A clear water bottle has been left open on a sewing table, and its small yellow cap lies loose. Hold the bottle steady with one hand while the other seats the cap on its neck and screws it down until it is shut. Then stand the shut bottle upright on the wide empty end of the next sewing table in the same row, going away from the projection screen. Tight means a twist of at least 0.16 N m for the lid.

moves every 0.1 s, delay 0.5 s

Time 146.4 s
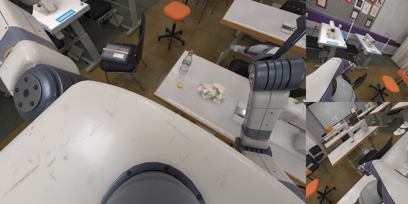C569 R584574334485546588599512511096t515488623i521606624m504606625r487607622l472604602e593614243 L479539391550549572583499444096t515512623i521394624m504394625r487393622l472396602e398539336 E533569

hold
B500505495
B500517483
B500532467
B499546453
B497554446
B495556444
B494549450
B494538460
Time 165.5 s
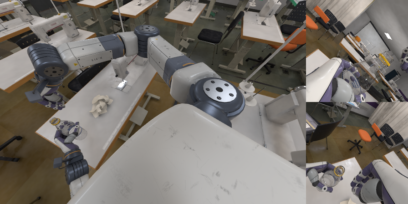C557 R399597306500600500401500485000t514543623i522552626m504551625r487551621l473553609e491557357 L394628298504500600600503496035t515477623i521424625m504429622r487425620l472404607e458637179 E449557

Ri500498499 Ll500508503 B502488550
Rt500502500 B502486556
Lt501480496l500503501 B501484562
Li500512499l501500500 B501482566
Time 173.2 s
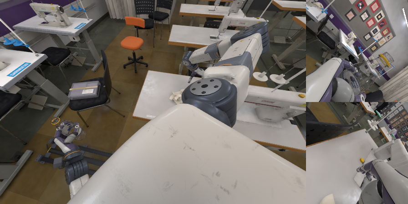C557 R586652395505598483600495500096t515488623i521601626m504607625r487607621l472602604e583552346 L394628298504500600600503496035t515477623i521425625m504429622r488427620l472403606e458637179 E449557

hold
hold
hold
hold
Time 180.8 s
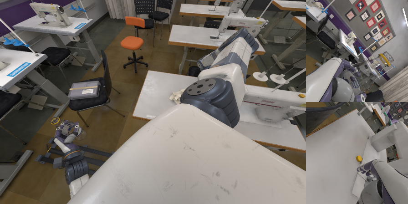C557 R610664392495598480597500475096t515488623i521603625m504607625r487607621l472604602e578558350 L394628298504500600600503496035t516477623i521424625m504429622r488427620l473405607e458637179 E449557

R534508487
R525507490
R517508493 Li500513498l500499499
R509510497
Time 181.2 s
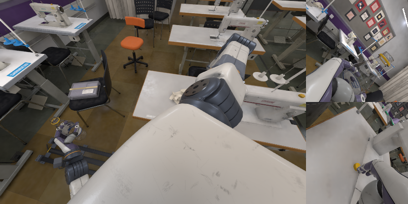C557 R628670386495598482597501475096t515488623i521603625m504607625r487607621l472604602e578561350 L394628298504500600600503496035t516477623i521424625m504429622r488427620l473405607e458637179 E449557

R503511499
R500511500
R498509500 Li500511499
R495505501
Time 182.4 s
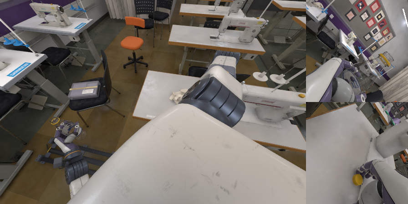C557 R638678382496598483597500475077t515503625i521594626m504596626r487596621l472597606e575575349 L394628298504500600600503496035t516477623i522425625m504429622r488427620l473405607e458637179 E449557

R484500505505500499500t500501500i500499500m500499500l500497500
R485500506505500499500t501507499i500495499m500496499
R486499506505500499500t500502500i500498500m500499500
R485500506504500499500t500509499i500495500m500497500
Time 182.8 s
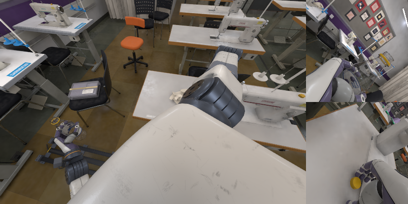C557 R632678384496599484597500475056t515511625i521582626m504583625r487582622l473586609e574571350 L394628298504500600600503496035t516477623i522425625m504429622r488427620l473405607e458637179 E449557

R484500506504500499500t500497500i500501500m500500501
R484500506505500499500t500497500
R485500505505500499500m500501500
R487500504504500499500 Li499512499l499498499
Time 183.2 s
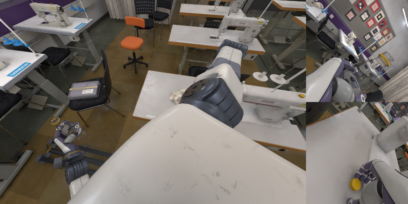C557 R626677386498600491597500475048t515516624i521579625m504579625r488580622l473582609e575566351 L394628298504500600600503496035t516477623i522425625m504429622r488427620l473405607e458637179 E449557

R491500503503500499500
R496500502
hold
hold
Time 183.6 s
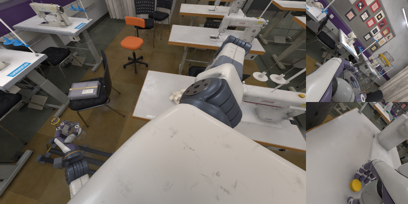C557 R620677389499600497597500475048t515516624i521579625m504579626r488580622l473582609e576563351 L394628298504500600600503496035t516477623i522425625m504429622r488427620l473405607e458637179 E449557

hold
R502501498t500501500i500499500m500499500r500499500l500499500
R505502497500500501500t500503500i500496500m500496500r500496500l500496500
R506503496t500507500i500497500m500498500
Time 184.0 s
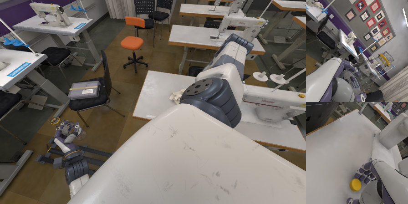C557 R617677390500600500597500475049t515515624i521579625m504579625r488580622l473582609e577562351 L394628298504500600600503496035t516477623i521424625m504429622r488427620l472405607e458637179 E449557

R505503497t500503500i500497500m500497500
R502502498t500508499i500496500m500498500
Rt500499500i500501500m500499500
Ri500500501
Rt500508500i500490500m500489500r500488500l500489500
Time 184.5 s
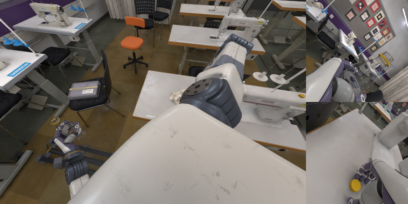C557 R618678389500600500597500475045t515516624i521577625m504577625r488578622l473580609e577562351 L394628298504500600600503496035t516477623i521424625m504429622r488427620l472405607e458637179 E449557

Rt500510500m500488500
Rt500510500i500488500m500489500r500489500l500489500
Rt500505499i500497499m500501499r500496500l500496500
Rt502516495i500492497m500500498r500499500
Rt503527490i500487495m500497497
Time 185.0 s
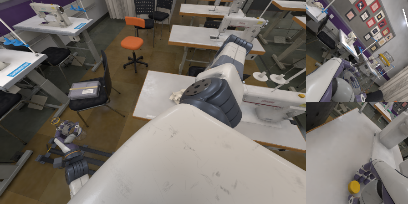C557 R619678389500600500597500475039t515520624i521575625m504575625r488576622l473578609e577563351 L394628298504500600600503496035t516477623i521424625m504429622r488427620l472405607e458637179 E449557

Rt503525491i499485495m500495498
Ri499482495m500492498r500498500l500498500
hold
Ri499481495
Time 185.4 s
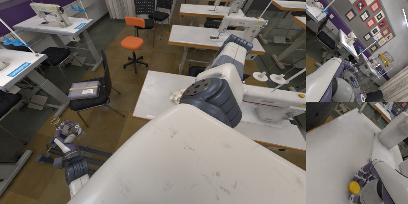C557 R619678389500600500597500475026t515525625i521567626m504566626r487564622l473566609e577562351 L394628298504500600600503496035t516477623i521424625m504429622r488427620l472405607e458637179 E449557

hold
R500499500
R498491501 Li500514498m500503499l500497499
R494481503
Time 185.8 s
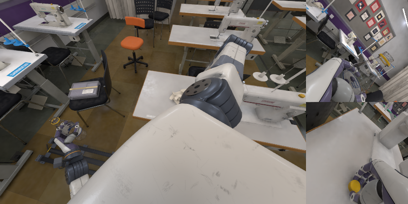C557 R619678389500600500597500475023t515530623i521569625m504567625r487564622l473566609e577563351 L394628298504500600600503496035t516477623i521424625m504429622r488427620l472405607e458637179 E449557

R485471506499498500500
R476468508499495500500 Li499513498r501503499l500496498
R469467510500494500500 Lm500504498l500501500
R467469511500493500500
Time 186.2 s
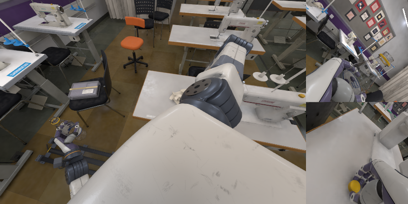C557 R619678389500600500597500475023t515530623i521569626m503566625r488562622l473564609e577562351 L394628298504500600600503496035t516477623i521424625m504429622r488427620l472405607e458637179 E449557

R470474510500494500500 Lt503479495l500499500
R476480507500495500500 Ll500511504
R486489504
R495495502500499500500 Ll500506502
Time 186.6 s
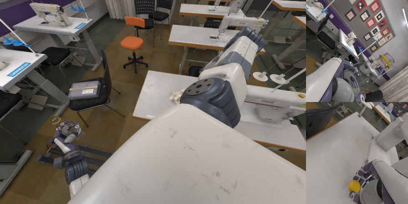C557 R613669391500600499598500478023t515530623i521569626m503566625r488562622l473564609e582555347 L394628298504500600600503496035t514477623i522425625m504429622r488427620l472401605e458637179 E449557

Lt502480496l500502501
hold
Lt501479495l501502501
R493497500500497500500 Ll501501500
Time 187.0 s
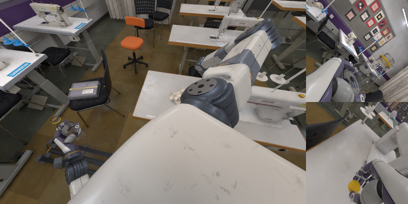C557 R602658394500600500599500486023t515530623i521569626m503566625r488562622l473564609e586549343 L394628298504500600600503496035t514477623i521425625m504429622r488427620l472403606e458637179 E449557

R481489501500493500500e508497492
R467481502500488500500e509493490
R456474503500483500500e509492490
R450471504500480500500
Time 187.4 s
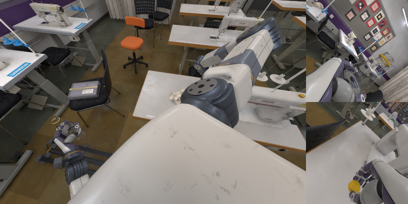C557 R601657395500600500599500487023t515530623i521569626m503566625r488562622l473564609e586548343 L394628298504500600600503496035t516477623i521425625m504429622r489428620l472409608e458637179 E449557

R447468505500480500500
R447469504500480500500t501523492
R447469504500480501500
R447470503500479501500
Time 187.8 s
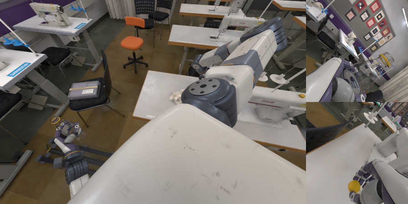C557 R594653395500600500600500495023t515530623i521569626m503566625r488562622l473564609e589547341 L394628298504500600600503496035t516477623i521425625m504429622r489428620l472409608e458637179 E449557

R447470502500479501500
R446472499500478500500
R444474495500476500500
R443477491500475500500e495508506
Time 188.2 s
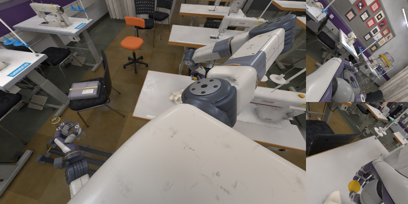C557 R575642396501600500598499521023t515530623i521569626m503566625r488562622l473564609e591544339 L394628298504500600600503496035t516477623i521425625m504429622r489428620l472409608e458637179 E449557

R443479488500474501500 Lr500502500l500499500
R443480486500474501500
R444481486500473500500
R444481485500474500500t504523492i499481494m501493498 L502500503500501500500t501480496l501500500
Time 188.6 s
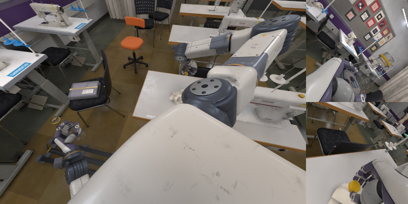C557 R554630397500600500588500548023t514530623i521569626m503567625r488562622l473564609e590544339 L394628298504500600600503496035t516477623i521425625m504429622r489428620l472409608e458637179 E449557

R444481486500474500500 L505500507501502500500
R444481485499474501500 L509500512502504500500
R443481486499473501500 L512500517502505500500t501479495m500503499l500494497
R443481484500473501500 L513499519502506500500
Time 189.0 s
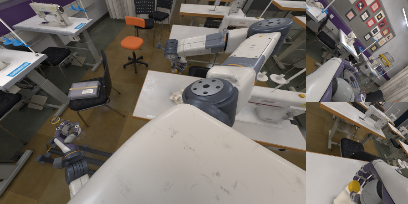C557 R532621393500600500567500575023t514530623i521569626m503567625r488562622l473564609e588547342 L394628298504500600600503496035t516477623i521425625m504429622r488427620l472407608e458637179 E449557

R444481483500473500500 L514499520502506500500l500494497
R446483478500472500500 L514500520502506499500
R448484473500471500500 L514500520503506499500
R451487467500469501500e476505513 L514500520503506500500m501504499r500503499l500498499
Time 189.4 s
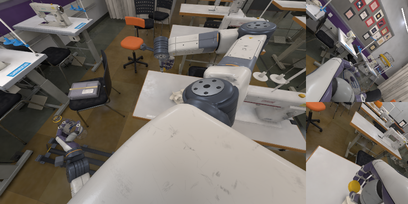C557 R511614387500600500537500593023t515529624i520569626m504566625r488562622l473564609e582550347 L396628300507498600600503493035t516477623i521425625m504429622r488427620l472406607e458637180 E449557

R453487464500469501500 L514500519502506500500
R454488462500469501500 L514499519502506500500
R453489462500469500500 L514500519502506499500
R453489462500468500500 L513499519503506500500
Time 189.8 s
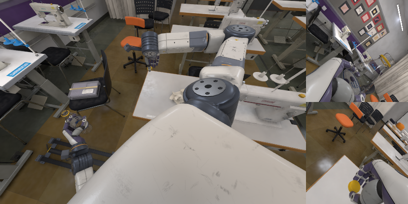C557 R489606380500600500501500600023t515529624i520569626m504566625r488562622l473564609e573555354 L401627308515496599599503486035t515477623i521425625m504429622r488427620l472399604e456637184 E449557

R453488462499468500500 L511500516502505500500
R454488462499469501500 L508500511501503500500
R454488462499469501500
R454488461500468501500 L501500501
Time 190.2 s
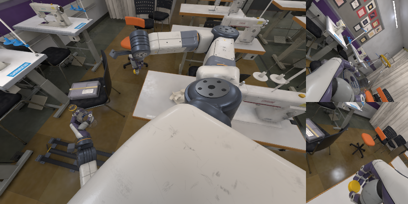C557 R470601367500600500461500592023t515529624i520569626m504566625r488562622l473564609e562558359 L407627315522492597597503478035t515477623i521425625m505429622r488427620l472397603e454638189 E449557

R454488462500468500500e455499506
R452489462500469500500 Lt503479495
R453492462500471501500
R452496461499473501500
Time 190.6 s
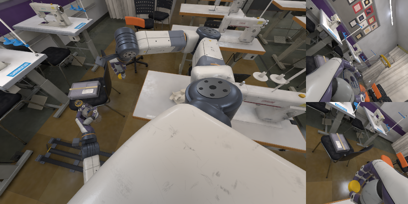C557 R452597352501600500426500567023t515529624i520569626m504566625r488562622l473564609e548561363 L411627321529489595596503472035t515477623i521425625m505429622r488427620l472397603e453638194 E449557

R453500461499476501500
R456503464500479500500
R463504469500483500500
R474506478500488501500
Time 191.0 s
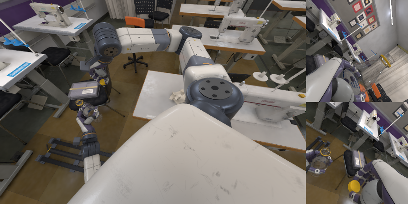C557 R434592337501600500405501531023t515529624i520569626m504566625r488562622l473564609e531561366 L412627322529489595596503471035t515477623i521425625m505429622r488427620l472397603e453638194 E449557

R487509489500494501500
R497510498
hold
hold
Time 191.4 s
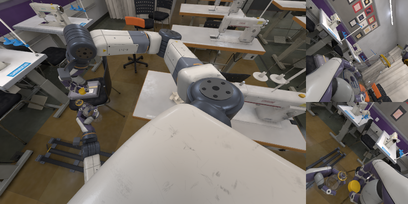C557 R416592322500600500400500498023t515529624i520569626m504566625r488562622l473564609e510563364 L412627322529489595596503471034t515476623i521424625m505429622r488427620l472397603e453638194 E449557

hold
hold
R502500499
R503501498
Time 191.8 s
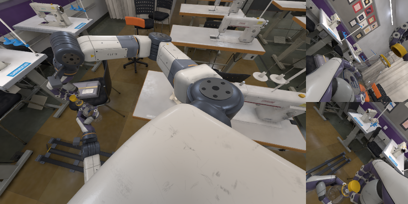C557 R409595316500600500401500487023t515529624i520569626m504566625r488562622l473564609e503564362 L412627322529489595596503471034t515476623i521424625m505429622r488427620l472397603e453638194 E449557

R503502498
R502503499
R501504499
R501507499
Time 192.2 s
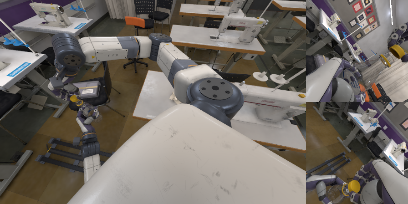C557 R410595316500600500401500487023t515529624i520569626m504566625r488562622l473564609e503565362 L412627322529489595596503471034t515476623i521424625m505429622r488427620l472397603e453638194 E449557

R500508500
R500509500
R500508500
R500508500
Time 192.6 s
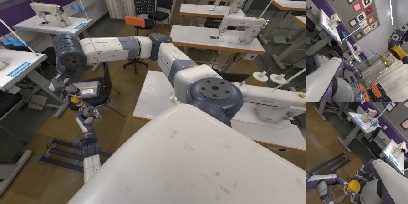C557 R410596316500600500401500487023t515529624i520569626m504566625r488562622l473564609e504565362 L412627322529489595596503471034t515476623i521424625m505429622r488427620l472397603e453638194 E449557

hold
Lt504479495
hold
hold
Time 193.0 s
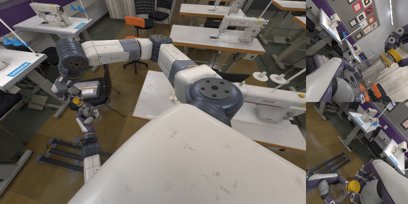C557 R411599316500600500401500487023t515529624i520569626m504566625r488562622l473564609e504566362 L412627322529489595596503471034t515476623i521424625m505429622r488427620l472397603e453638194 E449557

R501501499500509500500
R501501499500520499500
R501502498500534499500
R500502498500545499500
R500502498500550500500
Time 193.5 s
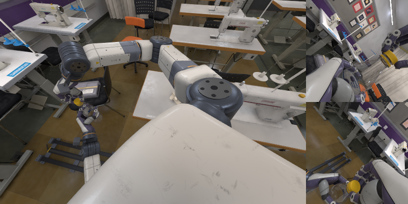C557 R410600316499600500401499487023t515529624i520569626m504566625r488562622l473564609e504567362 L412627322529489595596503471034t515476623i521425625m505429622r488428620l472397603e453638194 E449557

R499501498500552500500
R499502498500552499500e456485481
R499502498500553499500e456470480
R499501499500553499500e457457478
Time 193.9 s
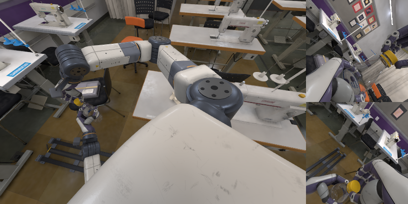C557 R411600315500600500401500510023t515529624i520569626m504566625r488562622l473564609e502567361 L412627322529489595596503471034t515476623i521425625m505429622r488428620l472397603e453638194 E449557

R500501499500552499500e460458475 Le497501499
R500502499500552499500e463462472
R499500500500552499500e467464470 Le500498501
R499501500500551499500e471469470
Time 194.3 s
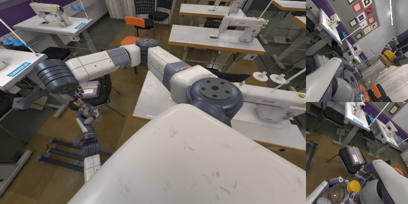C557 R410601315499600499428500569023t515529624i520569626m504566625r488562622l473564609e488566355 L412627322529489595596503472034t515476623i521425625m505429622r488428620l472397603e453638194 E449557

R499502500500551499500e476473471
R498500500500552499500e480478473
R498501500499552500500e483485477
R499501501499552500500e487492482
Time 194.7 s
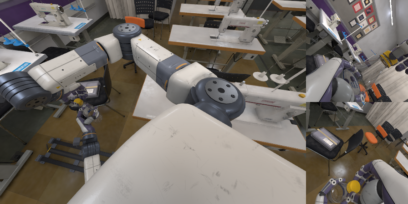C557 R410601315499600499489500599023t515529624i520568625m504566625r488562622l473564609e474551346 L412627322529489595596503471034t515476623i521425625m505429622r488428620l472397603e453638194 E449557

R499501501499552500500e490496486
R500502502499551500500e493494489
R499502501499551500500
R499501502500551500500e503505504
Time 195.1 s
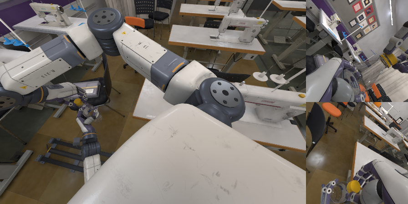C557 R410601315500600501554500584023t515529624i520568625m504566625r488562622l473564609e464540335 L412627322529489595596503471034t515476623i521424625m505429622r488428620l472397603e453638194 E449557

R500502501500551500500
R500501502500550501500
R501502502499551501500
R501501502499552501500
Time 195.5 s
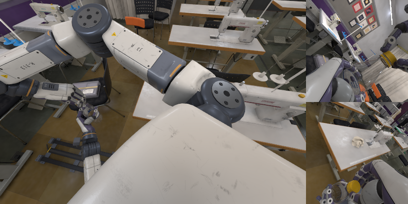C557 R409601315500600500595500530023t514529624i520568625m504566625r488562622l473564609e460537329 L412627322529489595596503471034t515476623i521424625m505429622r488428620l472397603e453638194 E449557

R502501502499551500500
R502501502500551500500
R502501501500550501500
R501501501500547501500
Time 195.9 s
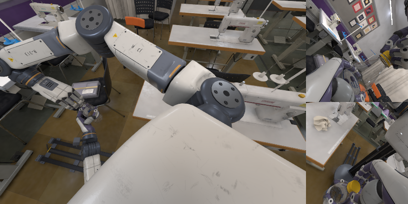C557 R409601315500600501593500463023t514529624i520568625m504566625r488562622l473564609e462539332 L412627322529489595596503471034t515476623i521424625m505429622r488428620l472397603e453638194 E449557

R502501501499542501500
R501501501499536501500t509523492
R501501501500531501500
R501501500500525501500t513523492
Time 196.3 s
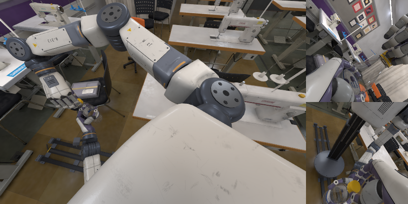C557 R409601316501600500549500413023t514529624i520568625m504566625r488562622l473564609e472539343 L412627322529489595596503471034t515476623i521424625m505429622r488428620l472397603e453638194 E449557

R501501500500520501500 Lt502480496i501515498m499504498r499503499
R501501500500515500500t514524492
R500501501501510500500
R500501501501506500500t516524492
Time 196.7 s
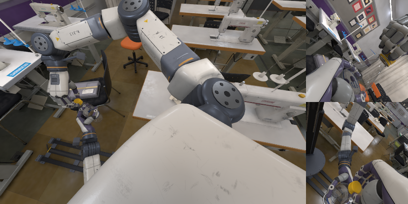C557 R410601316501600500494500400022t508530623i521567625m504568625r488562622l473564609e485537353 L412627322529489595596503471034t516476623i521424625m505430622r488428620l472397603e452638194 E449557

hold
hold
Rt516525491
hold
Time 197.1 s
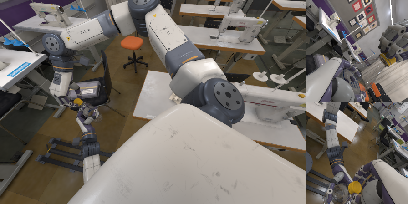C557 R410601316500600499467499406022t508529623i521566625m504568625r488562622l473564609e492534356 L412627322530489595596503471034t516476623i522424625m504430622r487428620l472397603e452638194 E449557

Rt508513497i499492498m500496499
Rt499500500i500499500m500499500 Lt501480496
Rt499498500i500502500m500502500r500502500l500502500
Rt500496500i500505500m500504500r500505500l500505500
